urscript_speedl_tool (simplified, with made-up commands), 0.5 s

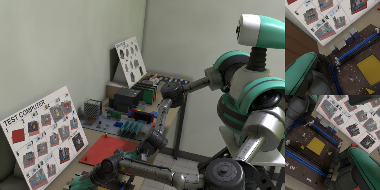R -5 700 930, 0 100 -1, -95 0 30, 17, tips 15 24 124, 15 69 126, 6 43 75, -10 40 66, -21 39 60. L -133 708 801, 0 100 0, 96 0 -28, 72, tips 15 12 123, 15 -105 124, 6 -44 75, -10 -40 66, -21 -38 60. Base. Camera 1565, 3 35 94, 100 -10 0

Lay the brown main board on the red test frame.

right: speedl(in_tool([0.000, 0.000, 0.000, 0.00, 0.00, 0.00]), a=5)
right: rq_move(232)
right: set_thumb([0.000, 0.010, 0.000])
right: set_index([0.000, -0.014, 0.000])
right: set_middle([0.000, 0.000, 0.000])
right: set_ring([0.000, 0.000, 0.000])
right: set_little([0.000, 0.000, 0.000])
left: speedl(in_tool([0.000, -0.001, 0.001, 0.00, 0.00, 0.00]), a=5)
left: rq_move(92)
left: set_thumb([0.000, -0.009, 0.004])
left: set_index([0.000, 0.022, 0.003])
left: set_middle([0.000, 0.000, 0.000])
left: set_ring([0.000, 0.000, 0.000])
left: set_little([0.000, 0.000, 0.000])
set_base([0.000, 0.000, 0.000])
